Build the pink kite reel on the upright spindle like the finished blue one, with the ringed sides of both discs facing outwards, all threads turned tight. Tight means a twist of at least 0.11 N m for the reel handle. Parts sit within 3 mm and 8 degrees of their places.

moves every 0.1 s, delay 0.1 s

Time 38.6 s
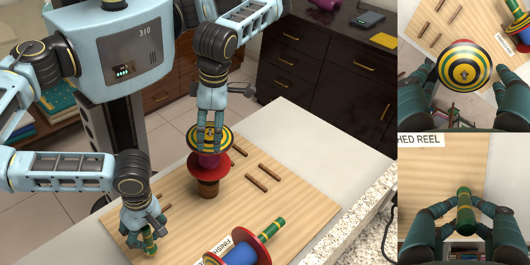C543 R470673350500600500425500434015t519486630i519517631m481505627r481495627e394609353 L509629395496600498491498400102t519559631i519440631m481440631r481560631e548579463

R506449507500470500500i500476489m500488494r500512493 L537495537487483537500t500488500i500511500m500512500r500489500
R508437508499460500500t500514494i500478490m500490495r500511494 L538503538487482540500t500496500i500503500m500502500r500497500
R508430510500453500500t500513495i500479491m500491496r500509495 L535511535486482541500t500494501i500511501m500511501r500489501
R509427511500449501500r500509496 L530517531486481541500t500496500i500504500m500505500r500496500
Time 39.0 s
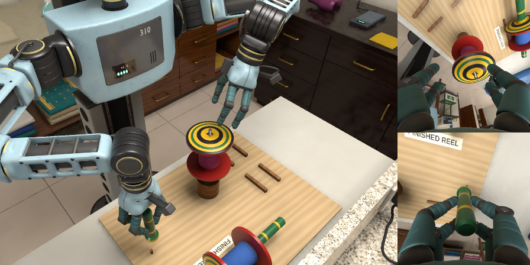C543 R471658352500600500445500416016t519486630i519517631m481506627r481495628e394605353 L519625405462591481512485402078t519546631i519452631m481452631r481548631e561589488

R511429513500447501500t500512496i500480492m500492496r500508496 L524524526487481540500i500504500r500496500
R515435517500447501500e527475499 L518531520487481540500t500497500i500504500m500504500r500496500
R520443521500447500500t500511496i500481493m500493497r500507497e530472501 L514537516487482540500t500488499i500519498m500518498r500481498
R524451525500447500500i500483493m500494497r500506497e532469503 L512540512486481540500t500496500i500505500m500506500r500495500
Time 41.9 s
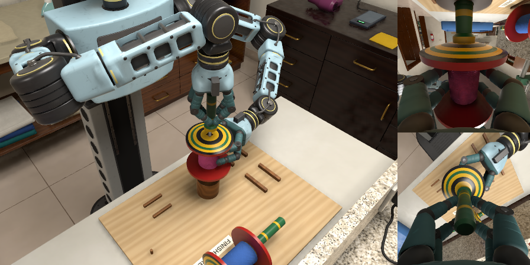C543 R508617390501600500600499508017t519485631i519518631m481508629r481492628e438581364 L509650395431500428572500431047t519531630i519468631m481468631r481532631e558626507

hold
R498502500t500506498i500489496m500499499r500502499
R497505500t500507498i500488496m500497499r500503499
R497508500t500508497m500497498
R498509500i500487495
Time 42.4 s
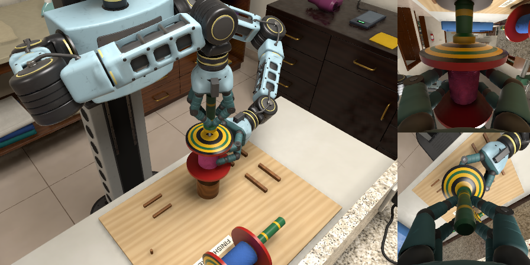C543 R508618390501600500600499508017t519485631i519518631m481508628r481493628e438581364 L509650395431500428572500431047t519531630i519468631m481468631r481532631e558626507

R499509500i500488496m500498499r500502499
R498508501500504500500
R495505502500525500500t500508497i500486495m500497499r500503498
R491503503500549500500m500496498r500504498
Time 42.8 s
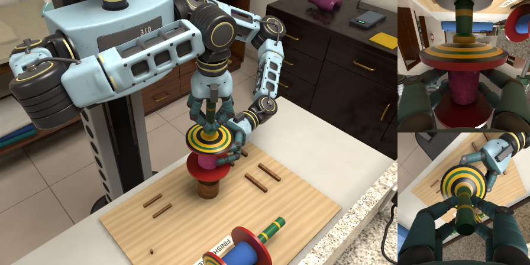C543 R508621390501600500600499506017t519485631i519518631m481507628r481493628e437583363 L509650395431500428572500431047t519531630i519468631m481468631r481532631e558626507

R489500504500568500500i500485494e492489500
R489500506500576500500t500509497m500496498
R491500508500579501500i500484494m500495498r500505498
R492500510501580501500t500510496i500483493
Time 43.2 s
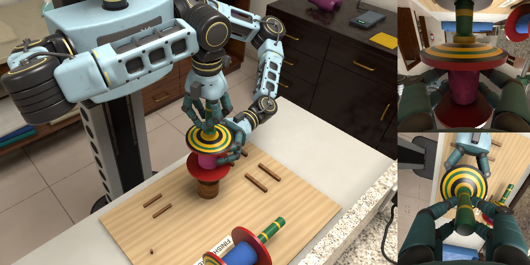C543 R505621391501600499579499439016t518485631i519517631m481507628r481494628e435580363 L509650395431500428572500431047t519531630i519468631m481468631r481532631e558626507

R495500511501581501500m500494498
R497500511501581500500i500484494e498485506
R499500511500581501500m500495498e501483509
R501500511500580501500e502482510
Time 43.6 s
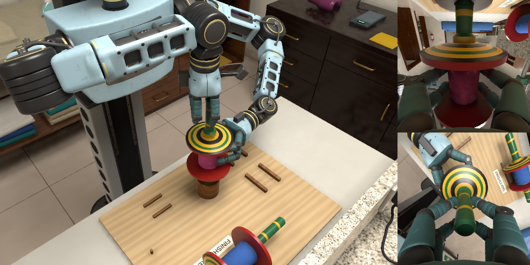C543 R504621394499600500502500400016t518485631i519517631m481506628r481494628e434576364 L509650395431500428572500431047t519531630i519468631m481468631r481532631e558626507

R504500510500580501500
R506500509500580500500
R508500507500581500500
R509500505501581500500
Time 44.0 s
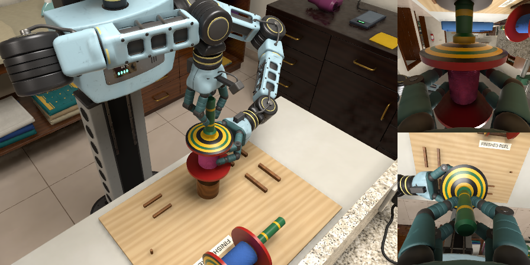C543 R505621397499600501424500435016t518485631i519517631m481506628r481494628e435571367 L509650395431500428572500431047t519531630i519468631m481468631r481532631e558626507

R510500502501581500500e505484514
R510499500501581500500
R509500497500580501500
R508500495500580501500
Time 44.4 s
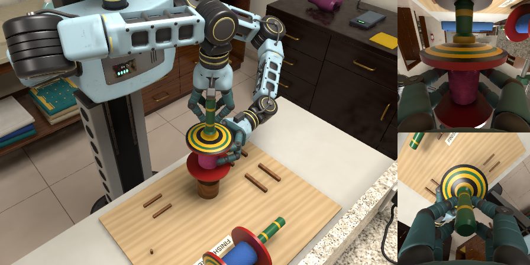C543 R509621398500600502402499519016t518485631i519518631m481506628r481494628e436566372 L509650396431500428572500431047t519531630i519468631m481468631r481532631e558626507

R507500492500580501500
R505499491500581500500e500485514
R502500490500581500500e498484515
R500500489500581500500e497483515
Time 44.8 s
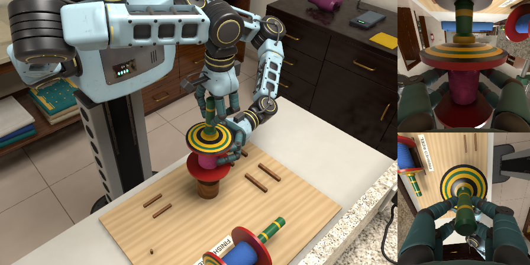C543 R512621396500600502453498588016t518485631i519517631m481506628r481494628e437561376 L509650395431500428572500431047t519531630i519468631m481468631r481532631e558626507

R497500489500580500500e496484515
R495500489500580500500e495484515
R493500490500580500500e495483517
R492500492500577500500
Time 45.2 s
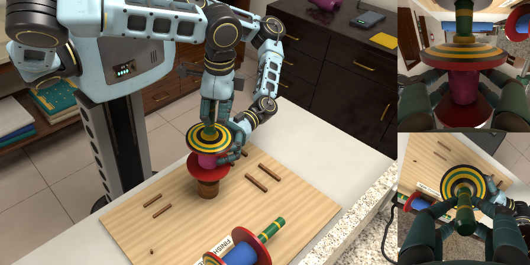C543 R511622392501600501540498592016t518485631i519517631m481506628r481494628e435556381 L509650396431500428572500431047t519531630i519468631m481468631r481532631e558626507

R493500494500556500500
R495500497500532500500
hold
hold
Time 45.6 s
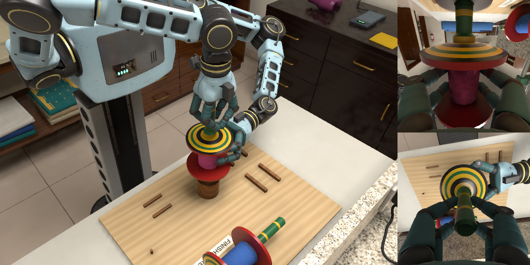C543 R510622390502600500584499554016t518485631i519517631m481506628r481494628e434551386 L509650395431500428572500431047t519531630i519468631m481468631r481532631e558626507

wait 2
Rt500505499i500491497m500497499r500503499
Rt500501500i500501500m500499500r500499500
Rt500498500i500502500m500502500r500498500
Rt500496500i500504500m500504500r500496500
Rt500494500i500505500m500510501r500491501
Rt500494500m500511502r500490502
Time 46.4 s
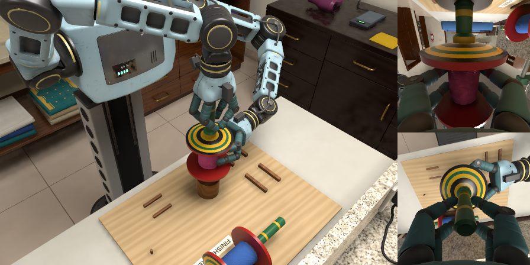C543 R510622390501600500585499553021t518483631i519520631m481508628r481491628e434551386 L509650395431500428572500431047t519531630i519468631m481468631r481532631e558626507

Rt500498500i500501500m500510502r500491502
Ri500499500r500493502
R500499501500487500500t500498500i500501500m500507501r500493501
R503499504500463500500 Lt500481496i500533488m500533488
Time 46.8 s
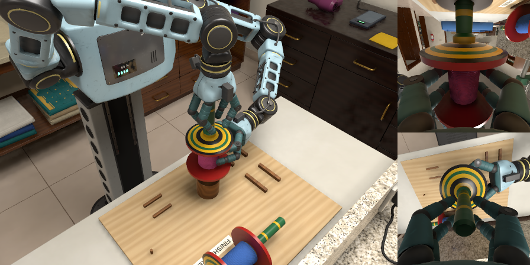C543 R510622390502600500585499553029t518478631i519523631m481519630r481481630e434551386 L509650395431500428572500431047t519531630i519468631m481468631r481532631e558626507

R505499506500441500500
R505500508500427499500
R504500510500422499500
R502500511500420499500
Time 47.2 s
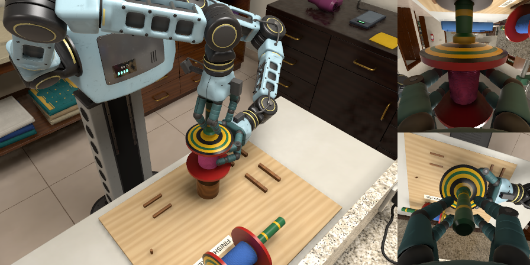C543 R511621392501600501548499588032t518476631i519524631m481523631r481477631e435555382 L509650395431500428572500431047t519532630i519468631m481468631r481532631e558626507

R499499512500420499500e506516487
R497499512500420499500
R494499511500420499500
R491500510499420499500
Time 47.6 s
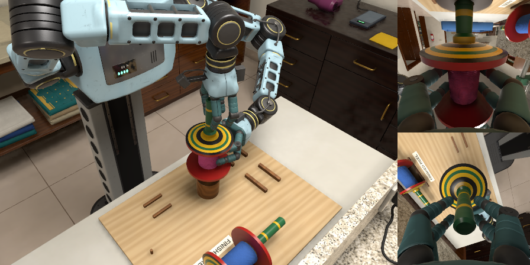C543 R512621395501600502462498592032t518476631i519524631m481524631r481476631e437560377 L509650395431500428572500431047t519532630i519468631m481468631r481532631e558626507

R489500508499420499500
R488500506499420499500
R487499503500420499500e497514487
R486499501500419500500e495514488
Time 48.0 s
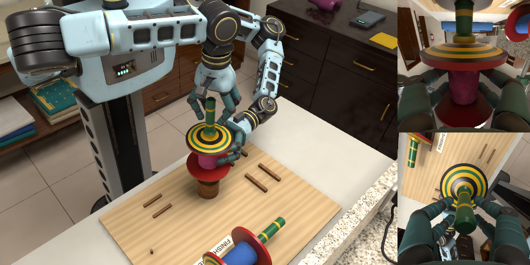C543 R509621398500600501404500528032t518476631i519524631m481524631r481476631e437565372 L509650395431500428572500431047t519532630i519468631m481468631r481532631e558626507

R487499498500419499500e494515487 Le501498497
R487500496499419499500e495516487
R489500493500420499500e495518486
R490500491499420499500e496517488
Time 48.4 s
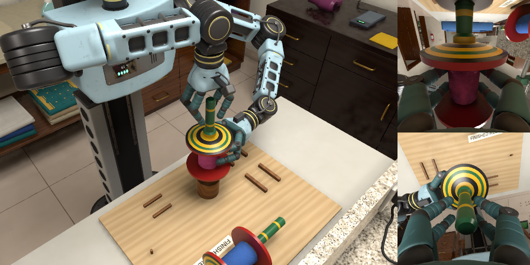C543 R506621398500600501418500443032t518476631i519524631m481524631r481476631e435570368 L509650395431500428572500431047t519532630i519468631m481468631r481532631e559626507

R493500489500420499500e497517489
R495500488500420499500
R498500488500420499500
R501500488499420499500
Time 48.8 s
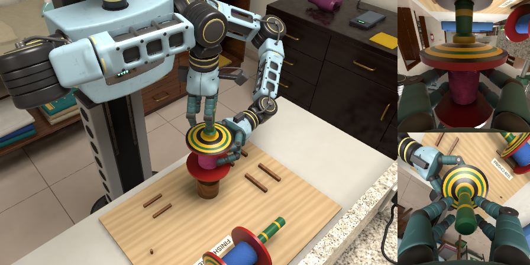C543 R504621395500600501493501400032t518476631i519524631m481524631r481476631e433575364 L509650395431500428572500431047t519532630i519468631m481469631r481532631e559626507

R504500489499419499500
R506499490499419499500e507513498
R508499492500419500500t500505500i500494500m500490500r500509500e510511501
R510500495500420500500e511510502
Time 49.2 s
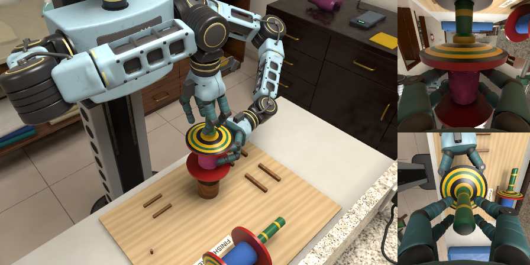C543 R505621391501600501573500432032t518476631i519524631m481524631r481476631e434580362 L509650395431500428572500431047t519532630i519468631m481469631r481532631e559626507

R509500497500433500500t500505500i500494500m500496500r500504500
R506500499500457499500t500505500i500494500m500496500r500504500
Rt500505500i500495500m500498500
Rt500503499i500494498m500494499r500505499
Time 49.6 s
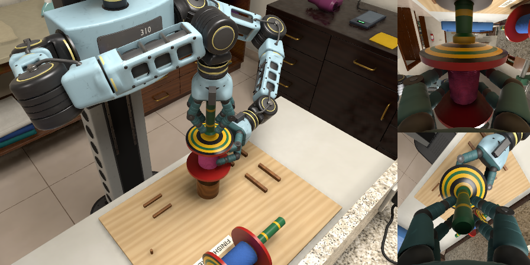C543 R508621389500600501600500502021t518481631i519518631m481516631r481483631e438583363 L509650395431500428572500431047t519532630i519468631m481469631r481532631e559626507

R498500501500498500500t500506497i500488495m500490496r500510496
Rt500510495i500483492m500485493r500515493
R496499501500513500500i500485493m500488495r500512495
R493499501500537500500t500511497i500484494m500492497r500508497
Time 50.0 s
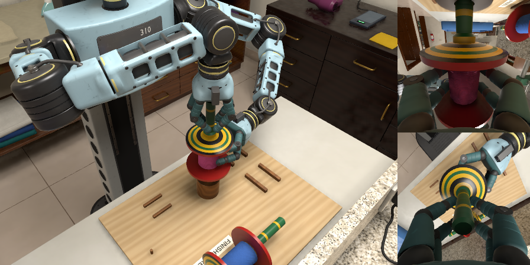C543 R508622389501600501600499508017t518483631i519516631m481507628r481492628e438583363 L509650395431500428572500431047t519532630i519468631m481469631r481532631e559626507

R489499503500559500500t500511497i500484494
R487499505500573501500
R488499507500578501500e491487501
R490499509500580501500e492485502
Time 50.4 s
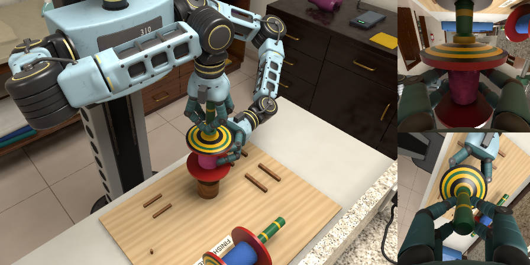C543 R506622390501600501591500458017t518484631i519516631m481506628r481494628e436582362 L509650395431500428572500431047t519532630i519468631m481469631r481532631e559626507

R492499511500581500500e494484504
R494499512500581500500e497485505
R497499513501581500500e499485507
R500499513501581500500e502484509
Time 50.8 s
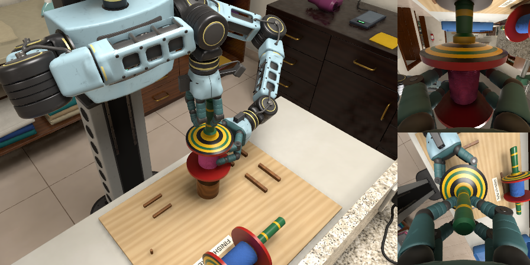C543 R504622393500600500524500403017t518484631i519516631m481506628r481494628e433577363 L509650395431500428572500431047t519532630i519468631m481468631r481532631e559626507

R502499513501581500500e504483511
R505499511500580501500
R507499509500580501500
R509499507500580500500
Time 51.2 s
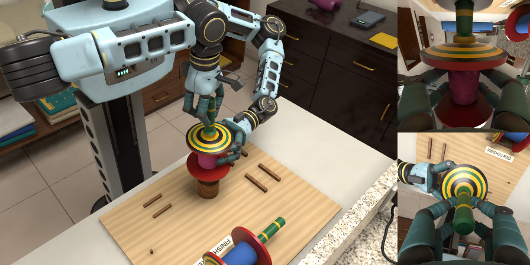C543 R504622397500600500440500420017t518484631i519517631m481506628r481494628e434572367 L509650396431500428572500431047t519532630i519468631m481468631r481532631e559626507

R510499505500581500500
R511499502500581500500e507484516
R511499499500581500500e506484516
R510499497500580500500e506484516
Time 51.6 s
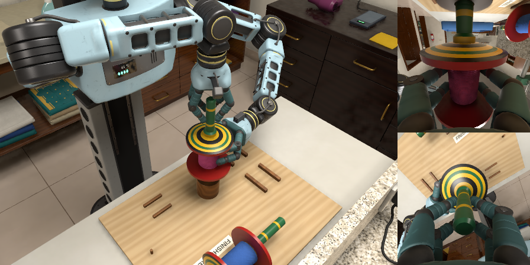C543 R508622399499600501400499497017t518484631i519517631m481506628r481494628e436567371 L509650396431500428572500431047t519532630i519468631m481468631r481532631e559626507

R509499494500580500500e505486515 L498499499500500500500
R507499492500580500500e503486514
R505499490500581500500e502487514
R503499488500581500500e500487513
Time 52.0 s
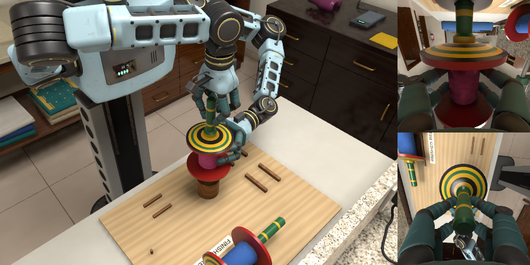C543 R511622397499600501435499576017t518484631i519516631m481506628r481494628e438562376 L509650396431500428572500431047t519532630i519468631m481468631r481532631e559626507

R500499488500581500500e498486513
R497499488500580500500e497486514
R494499488500580500500e495485514
R492499489500580501500e494484515
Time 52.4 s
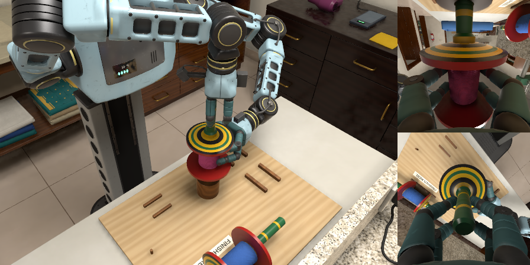C543 R513622393500600501519499598017t518484631i519516631m481506628r481494628e437557380 L509650396431500428572500431047t519532630i519468631m481469631r481532631e559626507

R492499491500567500500e495486514 L498499500
R494499495500544500500
hold
hold
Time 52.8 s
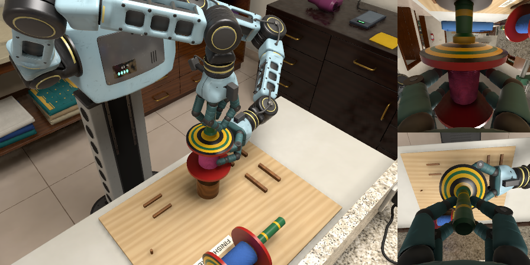C543 R511622390500600501581499558017t518484631i519516631m481506628r481494628e435552385 L509650395431500428572500431047t519532630i519468631m481469631r481532631e559626507

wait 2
Rt500508497i500487495m500495497r500505497
Rt500503499i500496498m500498499r500502499
Rt500499500i500501500m500501500r500499500
Rt500497500i500503500m500503500r500497500
Rt500495500i500505500m500505500r500495500
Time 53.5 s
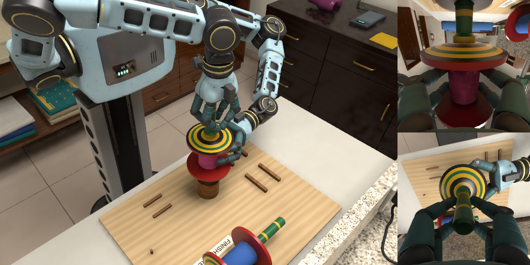C543 R511622390501600501585499553020t518482631i519518631m481507628r481492628e435552385 L509650395431500428572500431047t519532630i519468631m481469631r481532631e559626507

Rt500495500i500505500m500511502r500490502
Rt500497500i500503500m500511503r500490503
Rt501500500i500501500m500509502r500491502
R498500501500496500500t500499500i500502500m500508502r500492502
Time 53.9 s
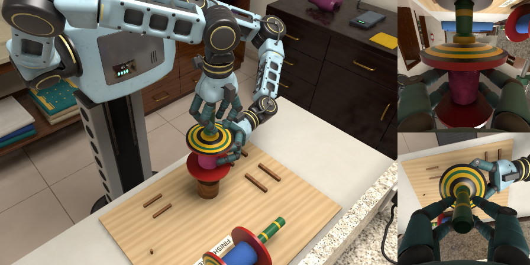C543 R511622390501600501585499553029t518477631i519522631m481517630r481483630e435552385 L509650395431500428572500431047t519532630i519468631m481469631r481532631e559626507

R501500503500475500500m500506501r500494501
R504500506500451500500
R505499508500432499500
R504500510500424499500
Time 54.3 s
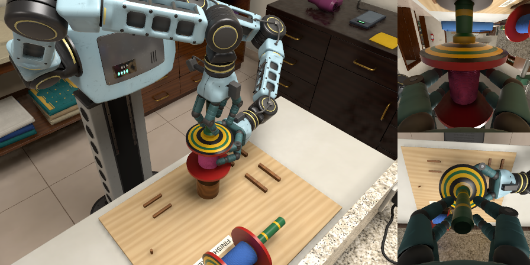C543 R512622391500600501565499576031t518476631i519524631m481523631r481477631e436554384 L509650395431500428572500431047t519532630i519468631m481469631r481532631e559626507

R502499511500421499500m500501500r500499500
R500499512500420499500
R497499512500420499500e505515488
R495500512500420499500e503514488
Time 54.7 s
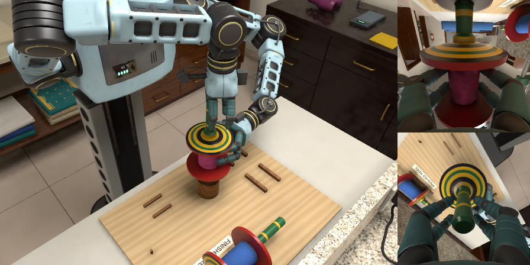C543 R513622395500600501483499599032t518476631i519524631m481524631r481476631e437559379 L509650395431500428572500431047t519532630i519468631m481469631r481532631e559626507

R492500511500420499500e501513488
R489499509500420500500e499514487
R488499506500420500500e497515486
R486500504500420500500e496516485
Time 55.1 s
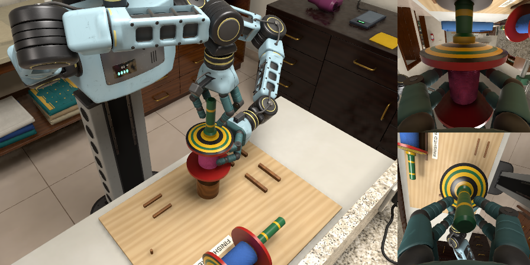C543 R511622398499600501413499549032t518476631i519524631m481524631r481476631e438563375 L509650395431500428572500431047t519532630i519468631m481469631r481532631e559626507

R486500501500420499500e495516485
R486500499500420499500e494516485
R487499496500419499500e494516486
R488499494500419499500
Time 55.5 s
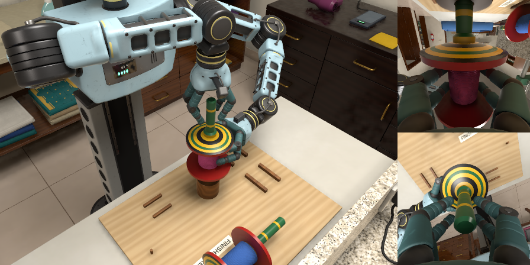C543 R507622398499600500407500463032t518476631i519524631m481524631r481476631e436568370 L509650395431500428572500431047t519532630i519468631m481469631r481532631e559626507

R490500491500419500500
R492500490500420500500
R494500489500420500500
R497500488500420499500e499516492
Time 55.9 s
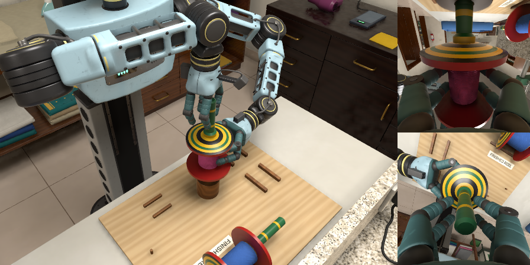C543 R504622395500600500471500404032t518476631i519524631m481524631r481476631e434574365 L509650395431500428572500431047t519532630i519468631m481469631r481532631e559626507

R500500488500420499500e501514494
R503500488500420499500e503513496
R505499490500419500500e506514497
R507500491500419500500t500505500i500494500m500495500r500505500e509513499
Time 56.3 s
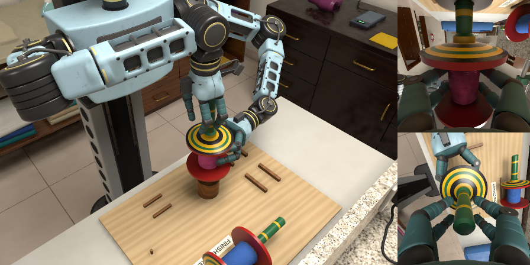C543 R505622391500600500556500417032t518476631i519524631m481524631r481476631e434579363 L509650395431500428572500431047t519532630i519468631m481469631r481532631e559626507

R509500494500419499500
R510500496500424499500t500505500m500495500r500505500
R507500499500445499500t500505500i500494500m500495500r500505500
R504499499500468500500t500505500m500495500r500505500
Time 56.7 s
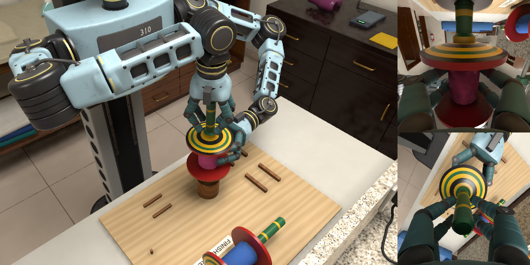C543 R508622389500600501599500490021t518481631i519519631m481519631r481481631e437583363 L509650395431500428572500431047t519532630i519468631m481469631r481532631e559626507

R501500500500487500500t500503499i500496499m500496499r500504499
Rt500506497i500490495m500491496r500509496
Rt500510496i500484493m500487494r500513494
R498499501500504500500t500510496m500488495r500512495
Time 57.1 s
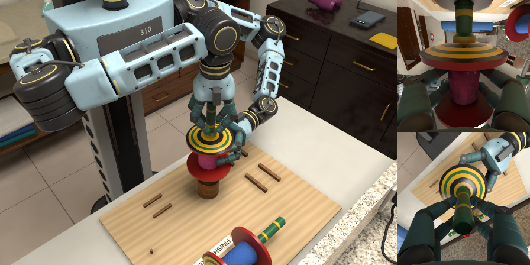C543 R509622389500600501600500508018t518483631i519516631m481512629r481488629e438584363 L509650395431500428572500431047t519532630i519468631m481469631r481532631e559626507

R494499501500525500500t500511496i500484494m500491497r500509497
R490499502500549500500m500495498r500505498
R488499504500568500500e490490498
R487499506500576501500e490487500
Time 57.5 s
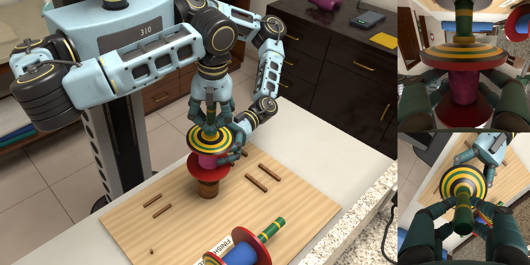C543 R507622389500600501597500478017t518483631i519516631m481506627r481494627e437584363 L509650395431500428572500431047t519532630i519468631m481469631r481532631e559626507

R489499508500579501500
R491499510500581501500
R493499512500581501500
R496499513500581500500
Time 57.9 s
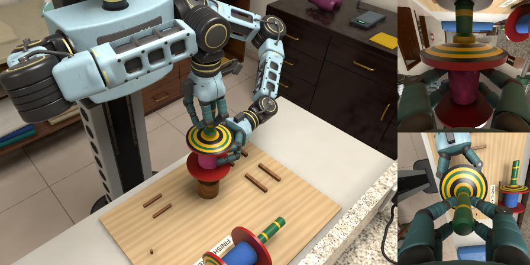C543 R504622392500600501545501411017t518483631i519516631m481506627r481494627e434579363 L509650395431500428572500431047t519532630i519468631m481469631r481532631e559626507

R498499513500581500500e500483508
R501499513500580500500
R503499512500580501500
R506499510500581501500
